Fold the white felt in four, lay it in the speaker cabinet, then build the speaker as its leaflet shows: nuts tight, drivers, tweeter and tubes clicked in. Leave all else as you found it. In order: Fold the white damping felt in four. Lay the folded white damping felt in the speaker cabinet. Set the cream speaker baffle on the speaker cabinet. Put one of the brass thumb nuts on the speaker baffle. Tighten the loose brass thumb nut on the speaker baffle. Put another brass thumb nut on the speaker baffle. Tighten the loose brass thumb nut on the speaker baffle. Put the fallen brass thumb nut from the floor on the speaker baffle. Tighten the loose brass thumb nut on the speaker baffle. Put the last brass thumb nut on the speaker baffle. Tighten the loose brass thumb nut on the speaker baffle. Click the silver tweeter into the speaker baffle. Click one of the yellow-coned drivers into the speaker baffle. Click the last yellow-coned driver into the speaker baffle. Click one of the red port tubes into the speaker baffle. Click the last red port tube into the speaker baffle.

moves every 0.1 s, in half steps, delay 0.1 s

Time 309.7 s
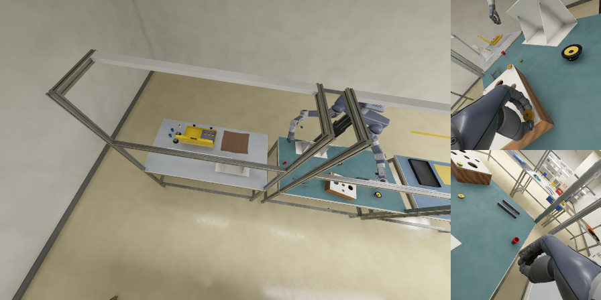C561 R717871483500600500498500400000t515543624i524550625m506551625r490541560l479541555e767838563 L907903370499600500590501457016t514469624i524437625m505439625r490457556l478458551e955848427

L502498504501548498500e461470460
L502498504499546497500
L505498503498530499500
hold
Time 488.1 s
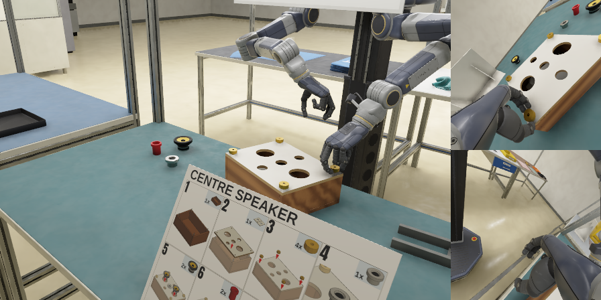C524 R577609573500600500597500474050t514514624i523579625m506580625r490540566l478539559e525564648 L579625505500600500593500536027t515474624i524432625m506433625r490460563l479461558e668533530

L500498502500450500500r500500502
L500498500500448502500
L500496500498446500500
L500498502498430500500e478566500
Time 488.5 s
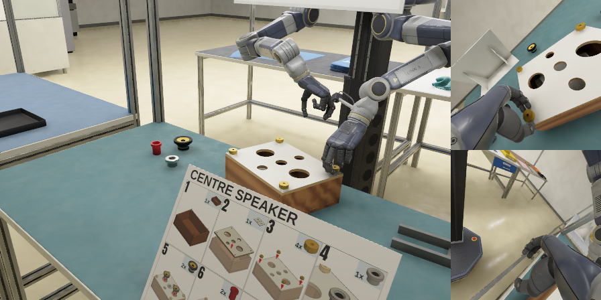C524 R578608573500600500597500474050t514514624i523579625m506580625r490540566l478539559e525564648 L579625505500600501575500566027t515474624i524432625m506433625r490459566l478461560e671542531

L500498502498414500500
L500498502498438500500e458538492
L500498502500476500500
hold
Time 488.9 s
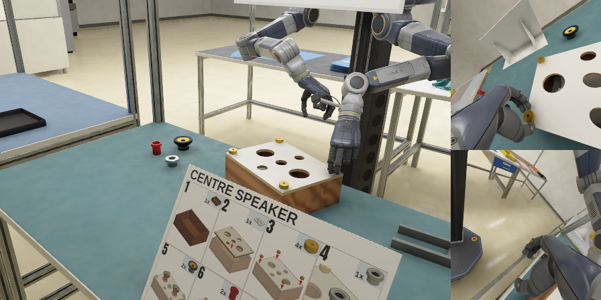C524 R577608573500600500597500474050t514514624i523579625m506580625r490540566l478539559e525564648 L579625505499600500533500594027t515474624i524432625m506433625r490459566l478461560e666554531

hold
Li500503500m500504500
Li500505500m500505500
Li500505500m500505500
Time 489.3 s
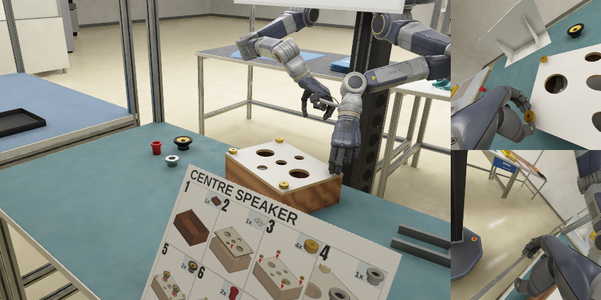C524 R578609573500600500597500474050t514514624i523579625m506580625r490540566l478539559e525564648 L579625505499600500532500595027t515475624i524432625m506433626r490459566l478461560e665554530

Li500505500m500506500
Li500505500m500505500
Li500501500m500506500
Lt501494499i499503499m500502499l501500499
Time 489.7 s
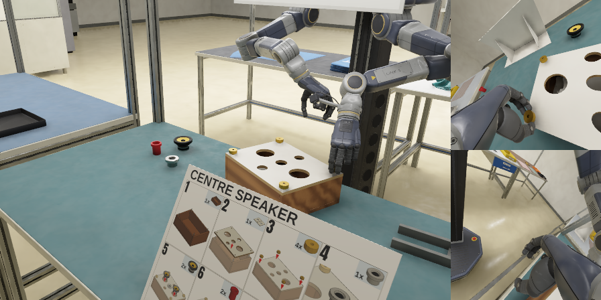C524 R577609573500600500597500474050t514514624i523579625m506580625r490540566l478539559e525564648 L579625505500600500532500595021t515475624i524438626m506440626r490459566l478461560e665554530

Lt501487497i499505498m500504497r500500497l501500497
Lt502483496i499507498m500505496
L500498504500498500500t501485496m500506497r500500497
Lt501484496i499509497m499508497r500500497l501500497
hold
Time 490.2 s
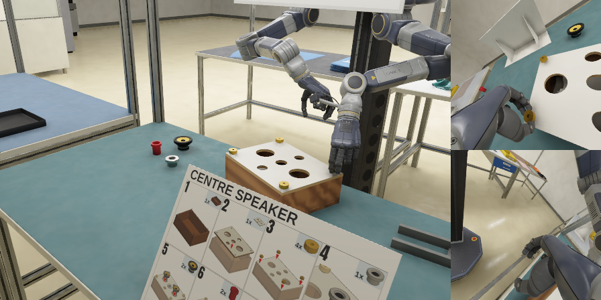C524 R577608573500600500597500474050t514514624i523579625m506580625r490540566l478539559e525564648 L579625505500600500531500595018t515472624i524438626m507440625r490459563l479461557e665554530

L500498502498506500500r500500497
L500498504500540500500t502484496r500500497l500500498
L500498504500578498500t502483495l500500498e540446504
L502498504500580500500i498509497r500499497l500499498
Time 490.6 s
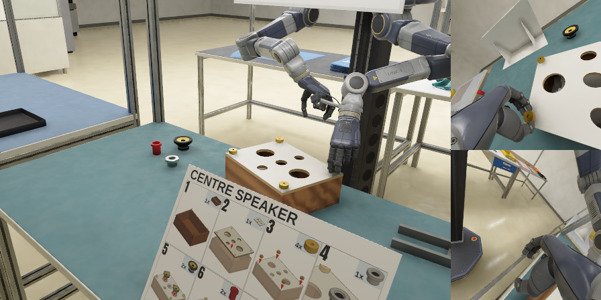C524 R577609573500600500597500474050t514514624i523579625m506580625r490540566l478539559e525564648 L579625505500600500543500590018t514473624i524439625m506441625r490460560l479461554e667553531

L502498504500564500500t502483495
L502500504500554500500e490432490
L502500506500552500500i498511497r499499499l500499499
L502498504500546500500
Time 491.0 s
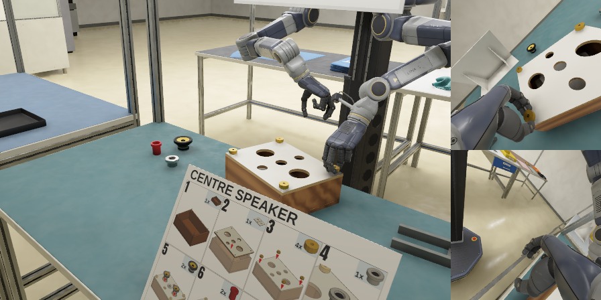C524 R577609573500600500597500474050t514514624i523579625m506580625r490540566l478539559e525564648 L579625505501600500582500557017t515472624i524438625m505441625r490459557l479460552e670538530

L502498502500538500500e500498500
L502498502500536500500r500499499l500499499
L502498502500538500500e530582514
L502498502500540500500e522588516
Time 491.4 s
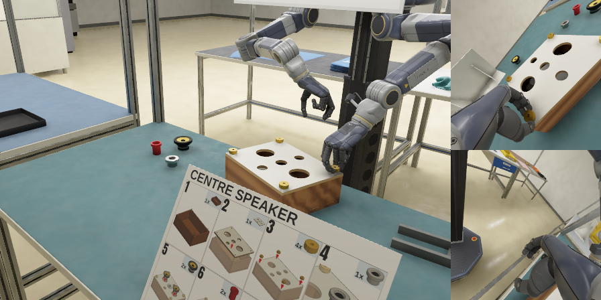C524 R577609573500600500597500474050t514514624i523579625m506580625r490540566l478539559e525564648 L579625505500600500595500530017t516472624i524438626m505441625r490458557l478459551e670536530

L502498502500548500500e510592518
L502498502500566500500e484594512
L504498502500582500500
L504500502500594498500t499484496i498512496
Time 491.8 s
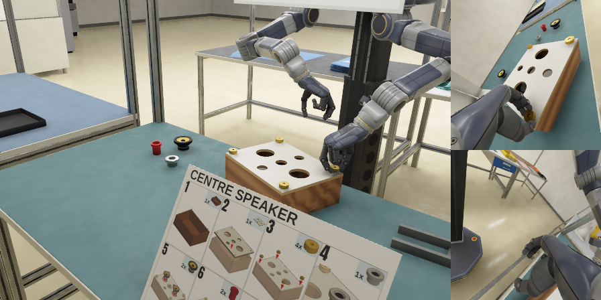C524 R577609573500600500597500474050t514514624i523579625m506580625r490540566l478539559e525564648 L579625505500600500600500492017t516472624i524437626m505441625r490458556l478458551e672555534

L504500502498600498500
L504500502498604498500e392488468
L504500500498606498500
L504500500498604498500e374472480
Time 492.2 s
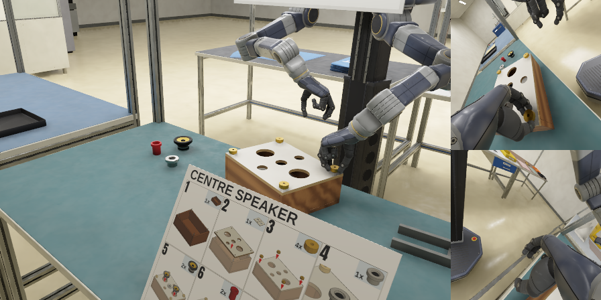C524 R577608573500600500597500474050t514514624i523579625m506580625r490540566l478539559e525564648 L578625506499600500569501428017t515471624i524437626m505440626r490458556l478458551e654559529

L504498500498604498500
L504498498498604498500e376474504
L504498498498598496500
L504498498496562496500
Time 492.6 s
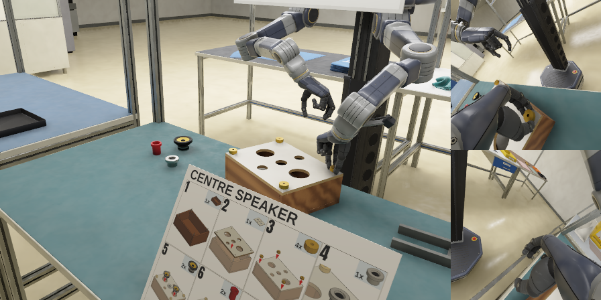C524 R577608573500600500597500474050t514514624i523579625m506580625r490540566l478539559e525564648 L579625506498600501498501400017t514471624i524437626m505440626r490458556l478458551e630554526

hold
hold
hold
Lt502489497i498509497m500507497
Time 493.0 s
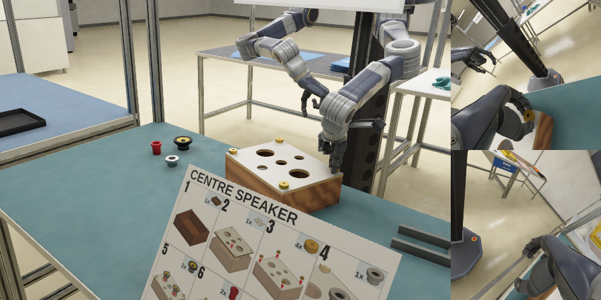C524 R577609573500600500597500474050t514514624i523579625m506580625r490540566l478539559e525564648 L579625506499600501472501404017t514471624i524438626m505440626r490458556l478458551e622553528

L502498498498492498500t501496499i499503499m500503499
L504498498498456498500t500501500i500499500m500499500
L504498498496418498500t500502500i500498500m500498500e572510488
L504500498498400498500t500503500i500497500m500497500
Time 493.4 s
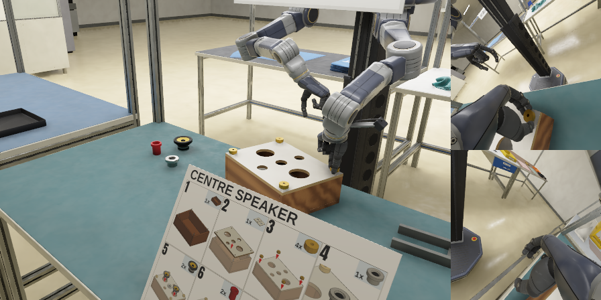C524 R577609573500600500597500474050t514514624i523579625m506580625r490540566l478539559e525564648 L579625506499600501485501401019t513472624i524437626m505439626r490458556l478458551e625553527

L502498500498396500500t501504500i500496500m500497499e612514500
L502498500498394500500
L502496502500394498500t500501500i500498500e614512520
L500496502500396500500t500499500
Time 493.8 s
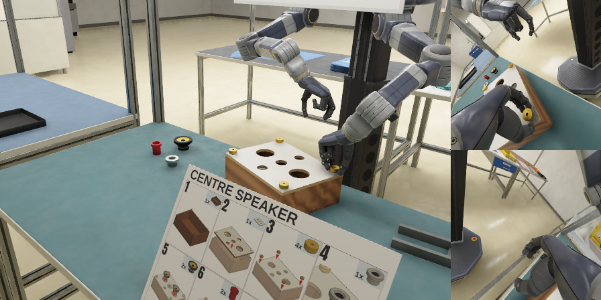C524 R578609573500600500597500474050t514514624i523579625m506580625r490540566l478539559e525564648 L579625505500600500557500418028t514476624i524432626m505434626r490458556l478458551e649557527

L500498504498398500500e592498528
L500498504498406500500
L500496504500416502500e552458512
L500498504500426502500m500498500r500500503l500501503
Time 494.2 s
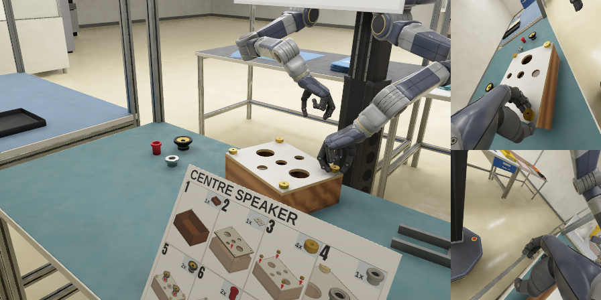C524 R577608573500600500597500474050t514514624i523579625m506580625r490540566l478539559e525564648 L579625505501600500598499478027t514475624i524431626m505434625r490458556l478458551e669556533

L500498502498438500500t501500500r500501504e508438492
L500498504498448500500m501498500r500503504l501502506
L500498506500452502500m501500500r500502505l500501503e496464494
L500498506502450502500i499501499r500501505l500500503e506512504
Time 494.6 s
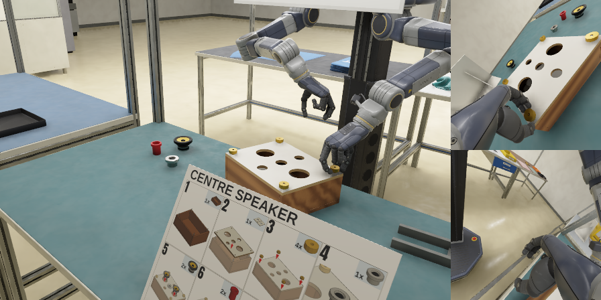C524 R577609573500600500597500474050t514514624i523579625m506580625r490540566l478539559e525564648 L579625505501600499597499526028t514475624i524431626m506432625r490459560l478460554e673543532

L500500506502444500500l500500502e514568516
L500498502498440500500t500499500r500500502e510604526
L500496498498436500500r500500502
L502498498498422500500l500500501
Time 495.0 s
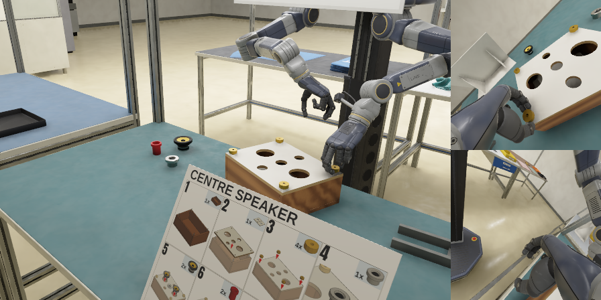C524 R578608573500600500597500474050t514514624i523579625m506580625r490540566l478539559e525564648 L579625506500600501579500562027t515475624i523433625m506432625r490460565l478460558e675554535

L500498502498408498500
L500498502498432500500t501500500
L500498502500472500500
Ll501501501
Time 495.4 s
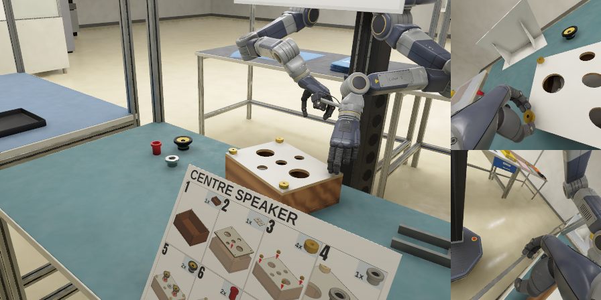C524 R577609573500600500597500474050t514514624i523579625m506580625r490540566l478539559e525564648 L579625505499600500534501594027t515475624i523433625m506432625r490460566l478460559e668568537

hold
Lt500499500
hold
hold
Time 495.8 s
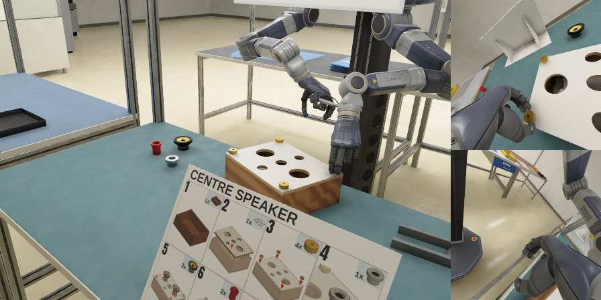C524 R578608573500600500597500474050t514514624i523579625m506580625r490540566l478539559e525564648 L579625505499600500531500595027t515475624i523433625m506432625r490460566l479461560e667569537

L500500504
hold
hold
hold
L500498502t500495500i500504500m500505500
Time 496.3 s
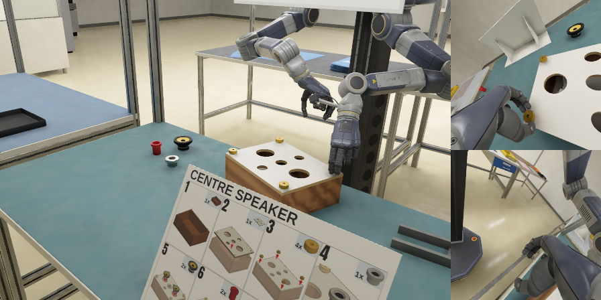C524 R577609573500600500597500474050t514514624i523579625m506580625r490540566l478539559e525564648 L579625505500600500532500595027t515474624i523433625m506432625r490460566l479461560e667569537

hold
Lt500499500m500505500
Li500504501m500506500
Lt500501499i500504500m500501499
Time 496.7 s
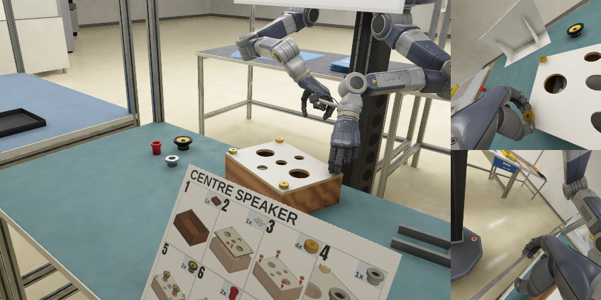C524 R577608573500600500597500474050t514514624i523579625m506580625r490540566l478539559e525564648 L579625505500600500532500595022t515474625i523436625m506437626r490460566l479461560e667569537

Li500505500
Lt501491499i500502499m500503499r500500499
Lt501485497i499504498m500506498r500500497l500500498
Lt501489498i499502499m500505499l501500497
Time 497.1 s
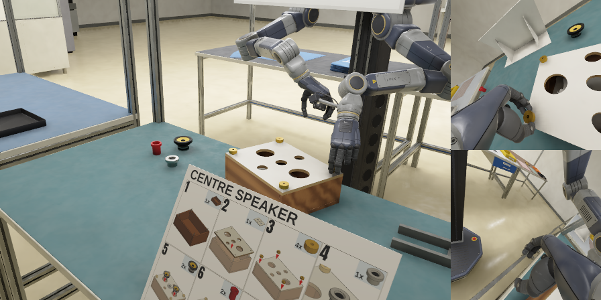C524 R577609573500600500597500474050t514514624i523579625m506580625r490540566l478539559e525564648 L579625505500600500532500595020t515474625i524438626m507438625r490460566l479461560e667569537

Lt501489497i499504498m499505498r500500497
L500498502500498500500t501488497i499506498m499506498r500500497l501499497
Lt501487497r500500497e496492494
L500498502498516500500r500500497l500500498
